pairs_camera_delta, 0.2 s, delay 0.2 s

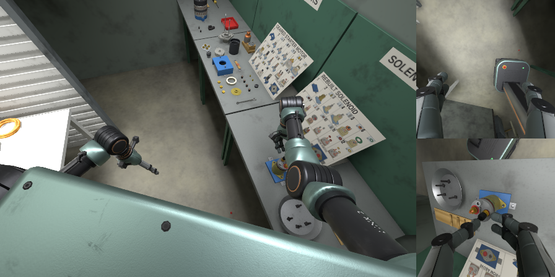R 346 61 779, 17 78 60, -38 -51 77, 18, tips 0 -18 146, 12 17 147, -12 17 147. L -288 122 716, 0 50 87, 97 21 -12, 126, tips 0 75 145, 12 -74 147, -12 -74 147. Base. Camera 1660, 0 -50 -86

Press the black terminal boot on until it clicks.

R: position x=-1 y=+6 z=+6 rotation rx=+0.5 ry=-0.4 rz=+0.2 grip=-1 thumb thumb_x=+0 thumb_y=+0 thumb_z=-1 index index_x=+0 index_y=+0 index_z=+0 middle middle_x=+0 middle_y=+0 middle_z=+0 | L: position x=+0 y=+0 z=+0 rotation rx=+0.0 ry=+0.0 rz=+0.0
